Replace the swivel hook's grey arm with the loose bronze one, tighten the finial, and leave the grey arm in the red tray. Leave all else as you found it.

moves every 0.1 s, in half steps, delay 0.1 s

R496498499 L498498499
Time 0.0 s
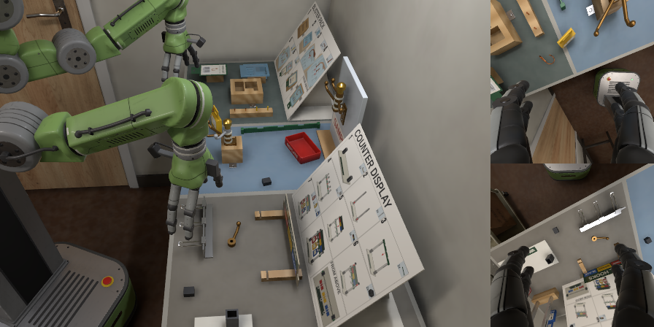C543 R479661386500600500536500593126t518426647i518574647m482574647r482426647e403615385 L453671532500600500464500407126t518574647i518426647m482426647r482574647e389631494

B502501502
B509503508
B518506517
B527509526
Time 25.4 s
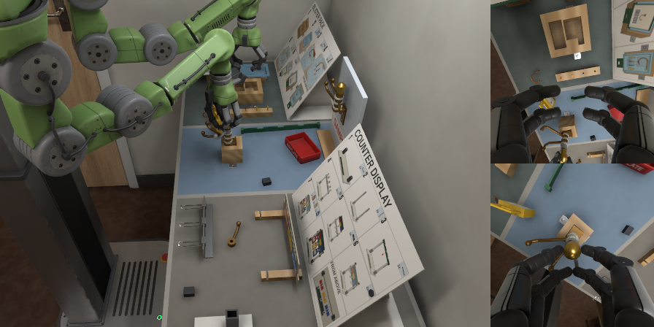C543 R487687488500600500564500423026t519479646i518521646m482508642r482492642e437634430 L505676551500600500599500485032t518524630i518476631m482476631r482524631e440638516

R492500515500616500500r500497500
R496500516500618500500t500500499m500503501r500497501
R500498515500618500500t500500499i500501500m500509503r500491503
R504498515502618499500t500499500m500511503r500489503
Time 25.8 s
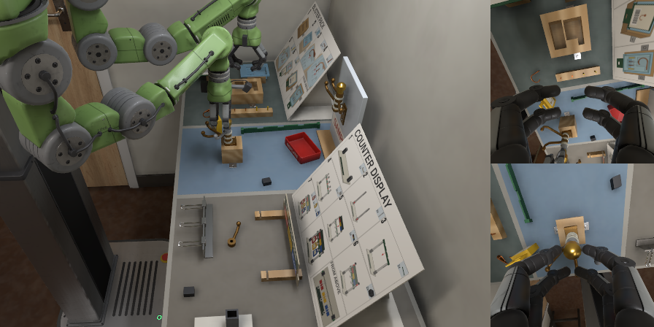C543 R486687492500600500485500401030t519477646i518524646m482511643r482489643e437637433 L505677551500600500599500485032t518524630i518476631m482476631r482524631e440638516

R508498512502618499500m500510503r500490503
R510498512500618500500
R512498507500618500500m500504501r500496501
R514498504500618500500
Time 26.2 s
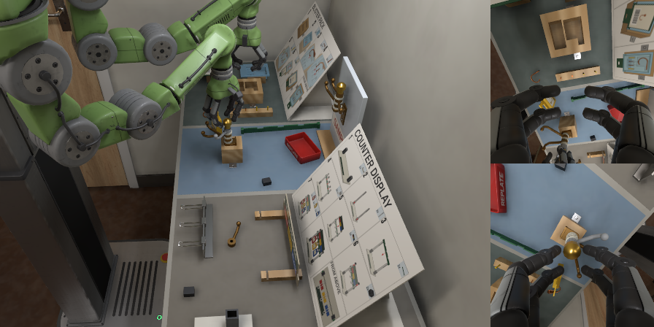C543 R488687495500600500414500449032t519476646i518524646m482522646r482478646e440640436 L505676551500600500599500485032t518524630i518476631m482476631r482524631e440638516

R515500502500618500500
R516498497500620500500
R516498491502618499500
R514498490502618499500
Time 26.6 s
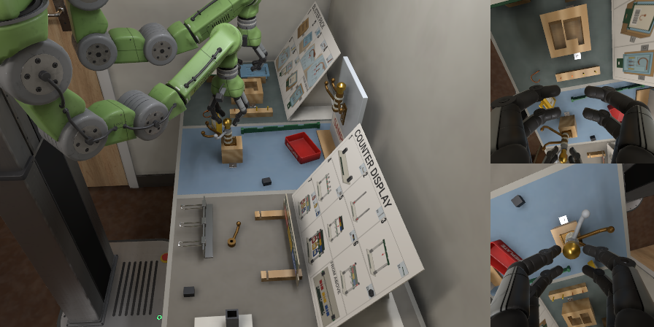C543 R492687495500600500406500533032t519476646i518524646m482524646r482476646e443643438 L505677551500600500599500485032t518524630i518476631m482476631r482524631e440638516

R511498486500618500500
R510498483500618500500
R505500482500618500500
R501500481500618500500
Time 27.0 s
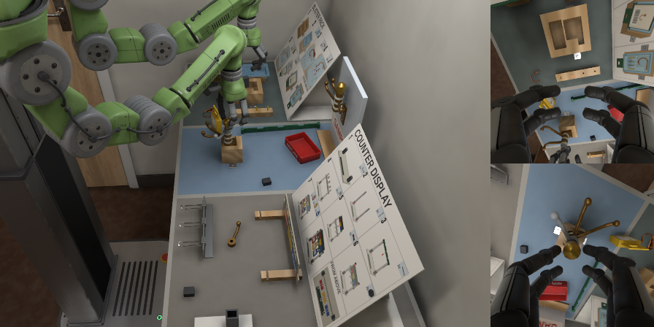C543 R494687493500600500465500594032t519476646i518524646m482524646r482476646e444646438 L505677551500600500599500485032t518524630i518476631m482476631r482524631e440638516

R498498480500618500500
R494498481500618500500
R491498482500618500500
R489498484500614500500
